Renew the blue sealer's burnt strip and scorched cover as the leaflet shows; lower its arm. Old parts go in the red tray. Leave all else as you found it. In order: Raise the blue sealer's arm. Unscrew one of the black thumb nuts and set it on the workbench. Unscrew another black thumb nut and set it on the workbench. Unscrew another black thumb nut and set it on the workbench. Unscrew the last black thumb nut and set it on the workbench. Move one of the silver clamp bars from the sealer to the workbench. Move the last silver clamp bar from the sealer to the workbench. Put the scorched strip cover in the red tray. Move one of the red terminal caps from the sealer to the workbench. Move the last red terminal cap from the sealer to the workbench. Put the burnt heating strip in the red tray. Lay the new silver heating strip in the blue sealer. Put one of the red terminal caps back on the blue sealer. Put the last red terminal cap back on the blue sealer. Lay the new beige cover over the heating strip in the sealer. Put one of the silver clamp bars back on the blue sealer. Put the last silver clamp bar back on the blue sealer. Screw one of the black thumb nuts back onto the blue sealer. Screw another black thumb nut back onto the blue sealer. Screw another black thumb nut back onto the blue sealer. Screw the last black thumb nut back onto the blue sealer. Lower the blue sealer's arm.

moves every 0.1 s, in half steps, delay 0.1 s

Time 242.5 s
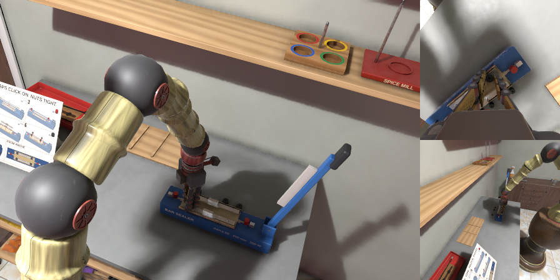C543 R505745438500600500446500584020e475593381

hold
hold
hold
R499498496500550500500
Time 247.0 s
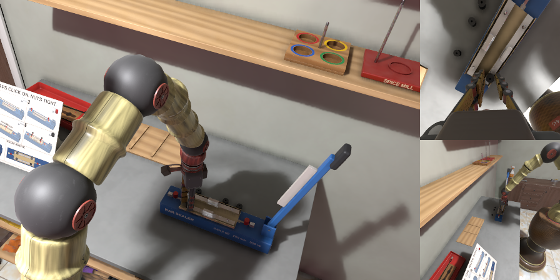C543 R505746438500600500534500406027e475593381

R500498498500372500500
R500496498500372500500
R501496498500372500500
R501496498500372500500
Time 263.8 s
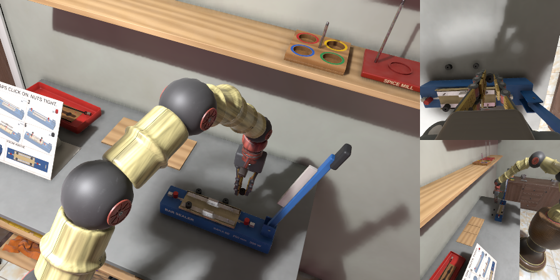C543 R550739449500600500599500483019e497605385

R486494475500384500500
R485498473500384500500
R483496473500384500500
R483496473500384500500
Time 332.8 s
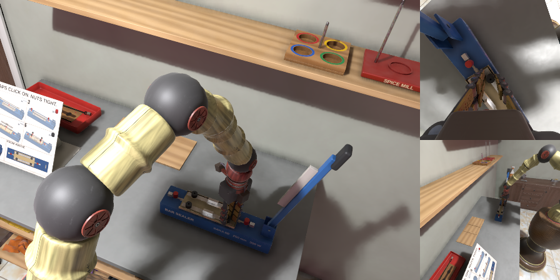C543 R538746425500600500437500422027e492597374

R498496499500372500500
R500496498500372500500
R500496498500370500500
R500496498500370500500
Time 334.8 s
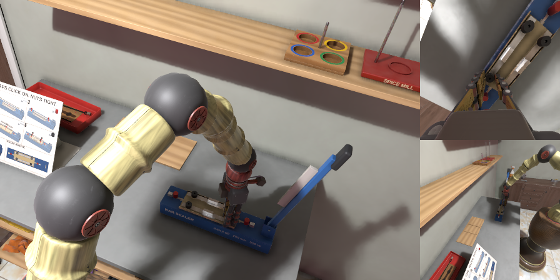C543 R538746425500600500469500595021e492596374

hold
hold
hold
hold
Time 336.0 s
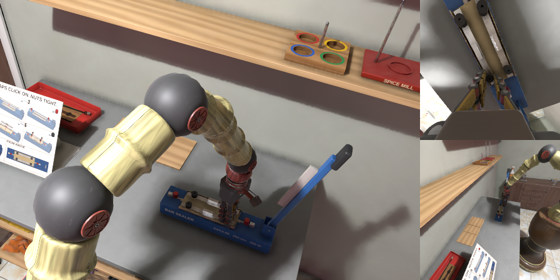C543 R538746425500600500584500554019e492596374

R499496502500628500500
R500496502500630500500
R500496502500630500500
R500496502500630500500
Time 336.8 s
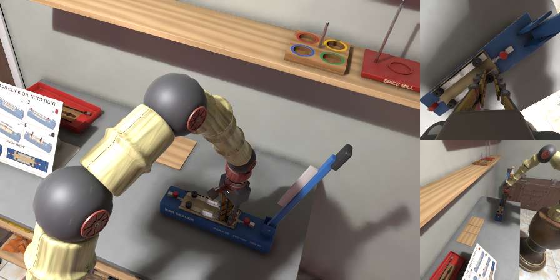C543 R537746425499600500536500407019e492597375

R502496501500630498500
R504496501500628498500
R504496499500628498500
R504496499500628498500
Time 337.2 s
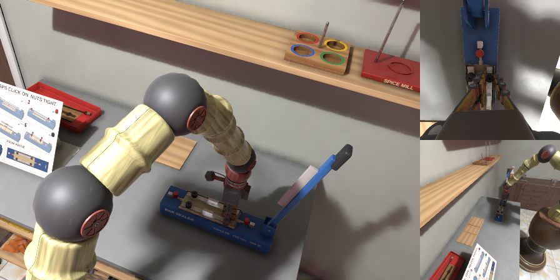C543 R537746425499600500460500409019e492597375

R504496499500630498500
R503496497500628498510
R503496497500618498508
R503496497500600498500
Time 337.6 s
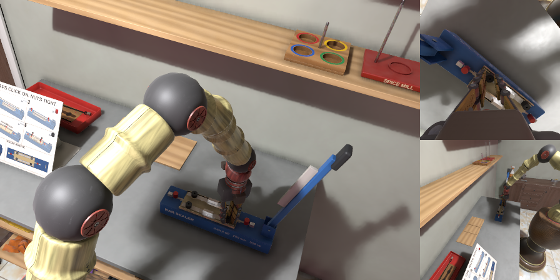C543 R537746425500600500404500474019e492597375

R501496498500562500500
hold
hold
hold
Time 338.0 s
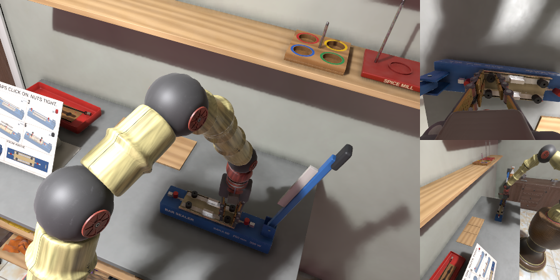C543 R538746425499600500402499521029e492597374

hold
hold
R498496499500450500500
R500496498500400500500
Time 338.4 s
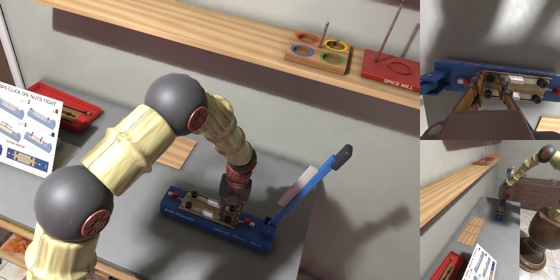C543 R538746425500600500402500519027e492597374

R500496498500374500500
R500496498502372500500
R498498499502372500500
R498498499500372500500
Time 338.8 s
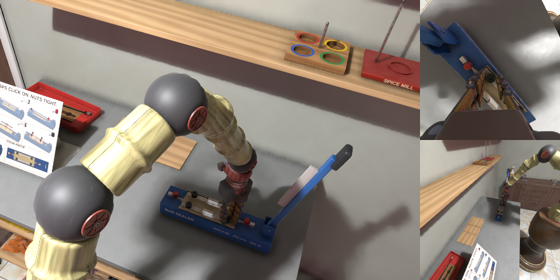C543 R538746425500600500429500430027e492596374

R498496499500372500500
R500496500500370500500
R500496498500370500500
R500496498500370500500
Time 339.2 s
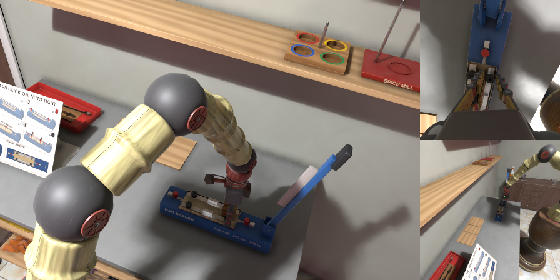C543 R538746425500600500510500401027e492597374

R498496499500372500500
R498498499500372500500
R498498499500372500500
R500496498500372500500
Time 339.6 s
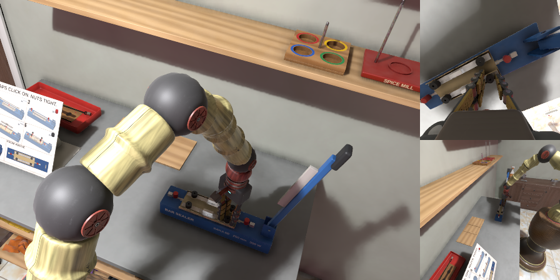C543 R537746425500600500584500445027e492597375

R500496498500372500500
R500496498500370500500
R498498499500370500500
R498498499502372500500
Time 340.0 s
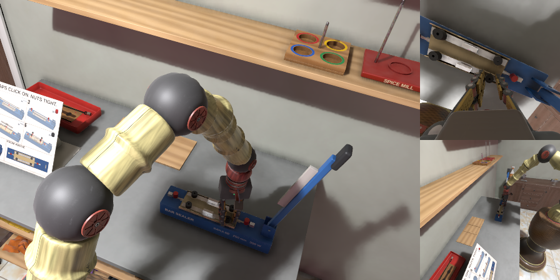C543 R538746425500600500598500520027e492597375

R498498499500372500500
R500496498500372500500
R500496500500370500500
R500496498500372500482
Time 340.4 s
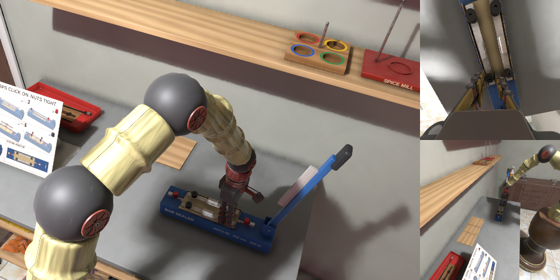C543 R538746425500600500546500589027e492597375

R498496499500382500500
R498496499500402500500
R498496499500440500500
R500498498500474500500
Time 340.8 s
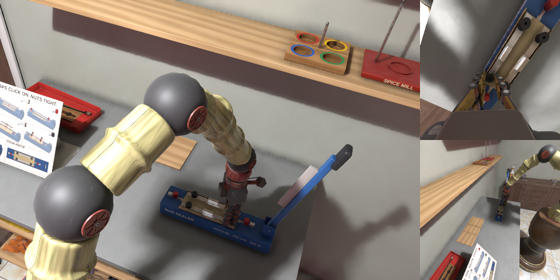C543 R537746425500600500470500596020e492597375

hold
hold
hold
hold
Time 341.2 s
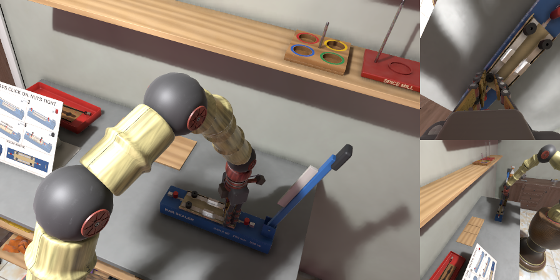C543 R537746425500600500468500595019e492597375

R499496496500550500500
R499496496500600500500
R500496498500628500500
R498496499500628500500
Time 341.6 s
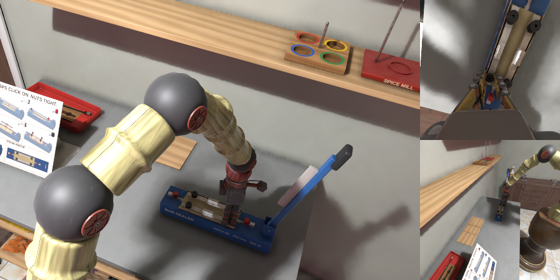C543 R538746425500600500510500599019e492597374

R498496499500628500500
R498496499500628500500
R498496500500630500500
R498496500500630500500
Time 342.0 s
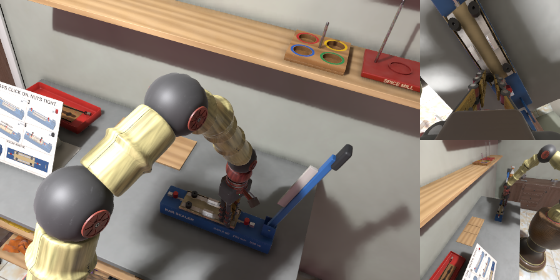C543 R538746425500600500584500555019e492597374

R498496500500630500500
R500496502500628500500
R500496502500628500500
R500496502500628498500
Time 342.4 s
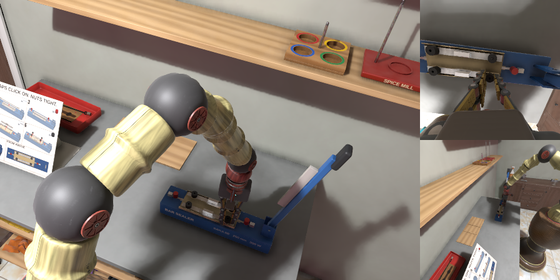C543 R537746425499600500591500459019e492597375

R500496502501630498500
R500496502501630498500
R502496501502630500500
R502496501502628500500
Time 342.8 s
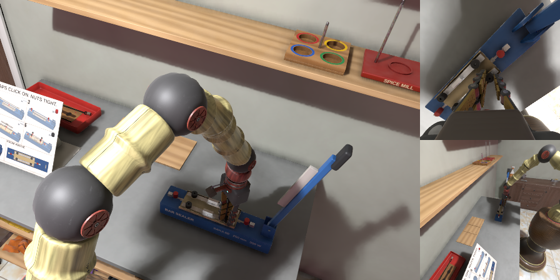C543 R537746425500600500535500407019e492597375

R502496501500628498500
R504496501500628498500
R504496501500628498500
R504496499500630498500
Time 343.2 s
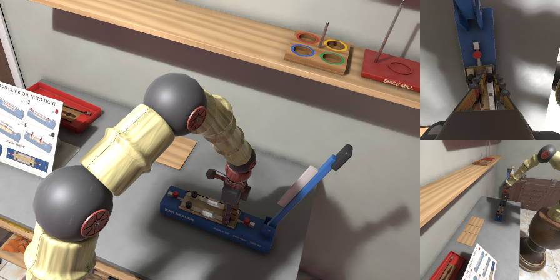C543 R537746425499600500441499419019e492597375

R504496499500630498500
R504496499500626498510
R503496497500616498508
R503496497500600498500
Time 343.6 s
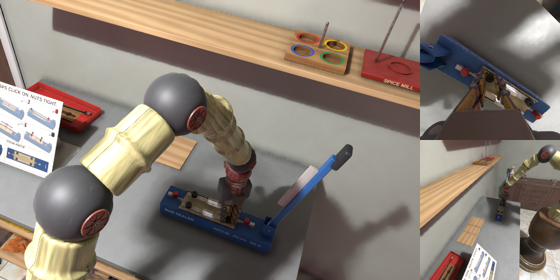C543 R537746425499600500400499493019e492597375

R501496498500562498500
R500496498500526500500
R498496499500504500500
hold
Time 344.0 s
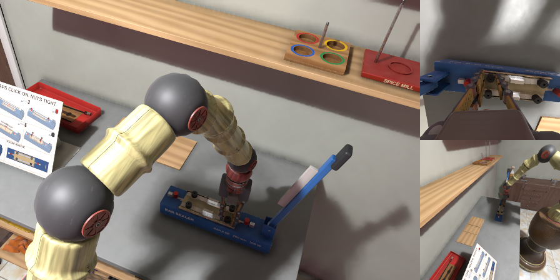C543 R538746425500600500402500521027e492597374

hold
hold
hold
R498498499500450500500
R500498498500400500500
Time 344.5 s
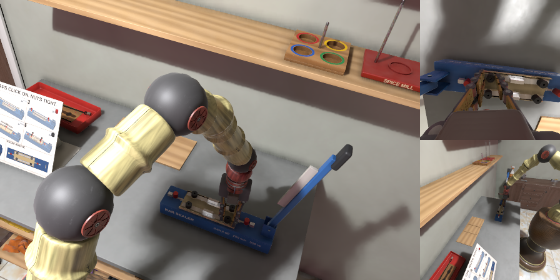C543 R538746425500600500401500510027e492597374

R500498498500374500500
R500496498502372500500
R498496499502372500500
R498496499500372500500
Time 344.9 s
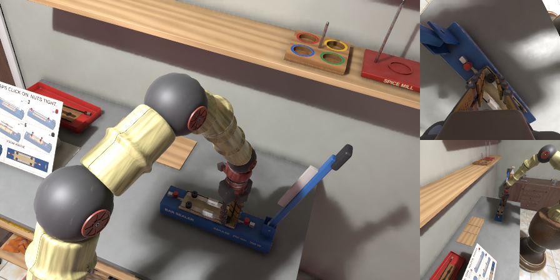C543 R538746425500600500421500438027e492597374

R498496499500370500500
R500496500500370500500
R500498498500372500500
R500496498500372500500
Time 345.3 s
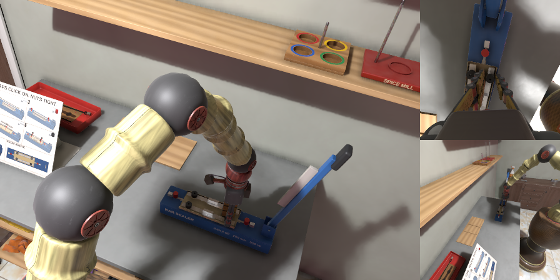C543 R538746425500600500499500400027e492596374

R498496499500372500500
R498496499500370500500
R498498499500370500500
R500498498500372500500
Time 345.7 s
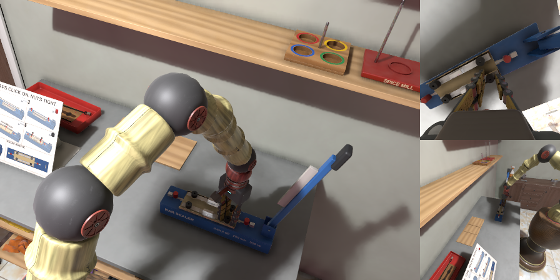C543 R537746425500600500577500436027e492596374

R500496498500372500500
R500496498500372500500
R498496499500370500500
R498498499500370500500
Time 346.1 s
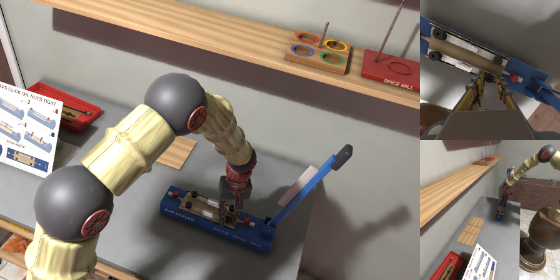C543 R538746425500600500598500520027e492597374

R498498499502372500500
R500498498502372500500
R500496498500372500500
R500496500500372500482
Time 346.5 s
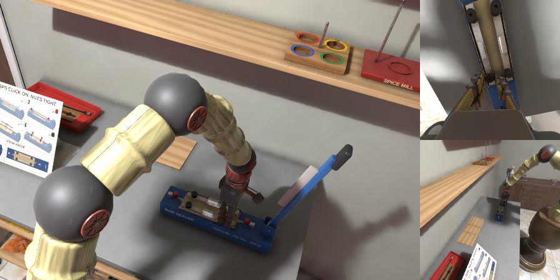C543 R538746425500600500536500593027e492597374

R498496500500382500500
R498496499500400500500
R497496497500440500500
R500496498500476500500
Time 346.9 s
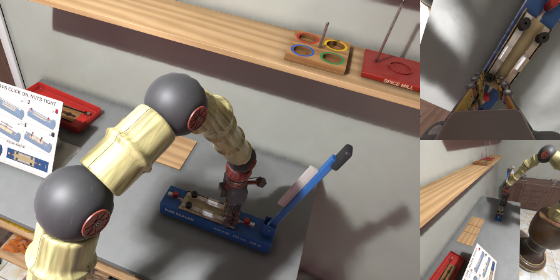C543 R537746425500600500470500595025e492597375

R500498498
hold
hold
hold
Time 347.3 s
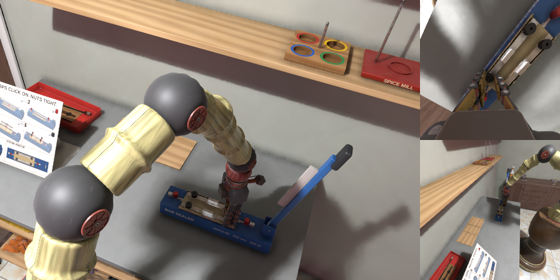C543 R537746425500600500468500595020e492597375

hold
R500496498500550500500
R500496498500598500500
R500496498500626500500
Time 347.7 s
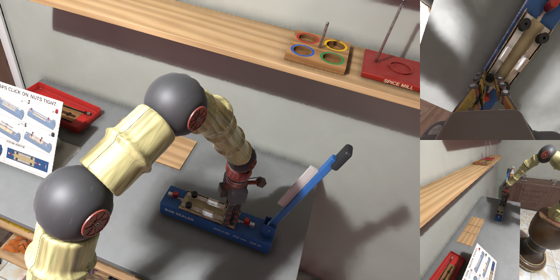C543 R537746425500600500489500599019e492597375

R500496498500628500500
R500496498500630500500
R500496498500628500500
R500496500500628500500
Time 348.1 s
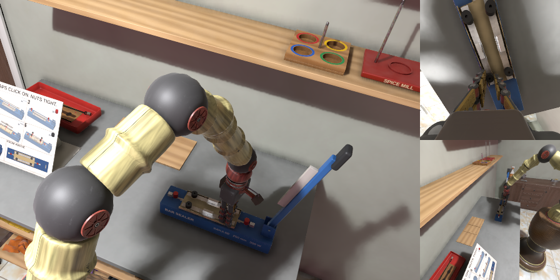C543 R537746425500600500570500571019e492597374

R500496500500628500500
R500496500500630500500
R500496500500630500500
R500496502500630500500
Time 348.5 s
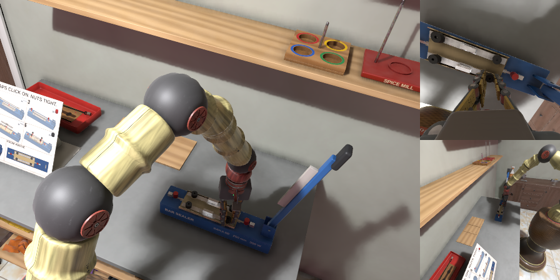C543 R537746425500600500600500491019e492596374

R500496502500628500500
R500496502500628500500
R500496502500628498500
R502496501500630498500
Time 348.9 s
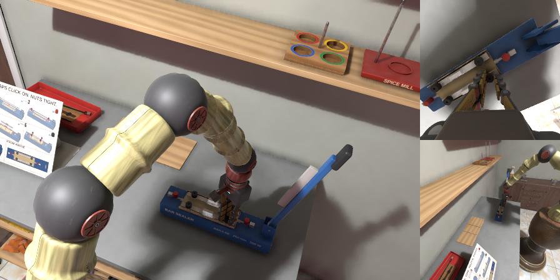C543 R537746425499600500546500411019e492597375

R502496501501630498500
R502496501501630498500
R502496501501628498500
R502496500502628500500
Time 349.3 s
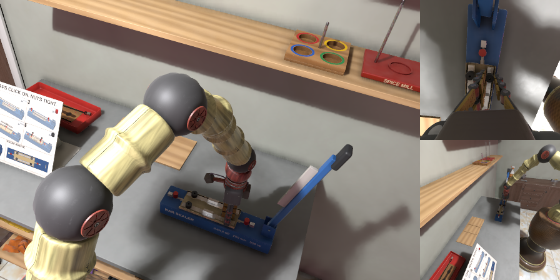C543 R537746425500600500470500405019e492597375

R502496500500628500500
R502496500500630498500
R502496500500628498500
R502496500500618498500
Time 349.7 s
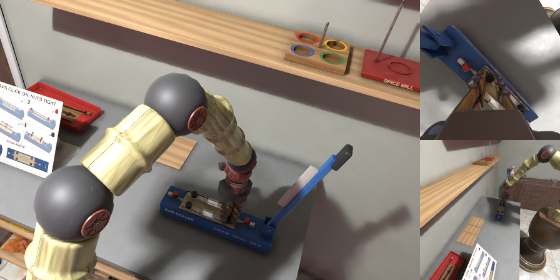C543 R537746425500600500404500473020e492597375

R502496500500602500500
R502492500500564498500
R501490498501528498500
R501488498
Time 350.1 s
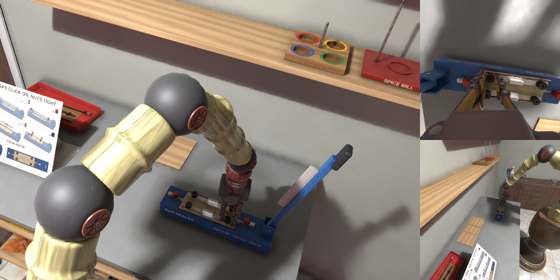C543 R537746425500600500402500519019e492597375

hold
hold
R501488498500502500511
hold
hold
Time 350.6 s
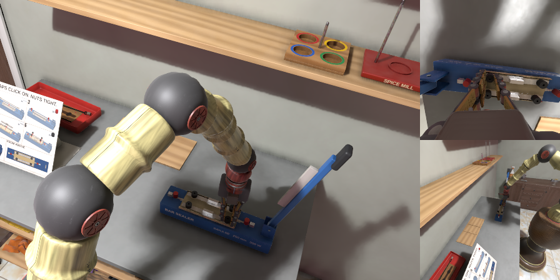C543 R537746425500600500402500520019e492596374

hold
R500494498
hold
hold
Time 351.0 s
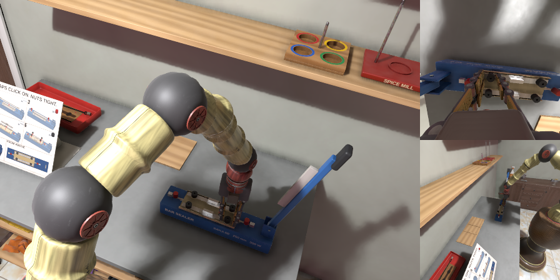C543 R538745425500600500402500521030e492596374

hold
hold
hold
R498480499
R500458498
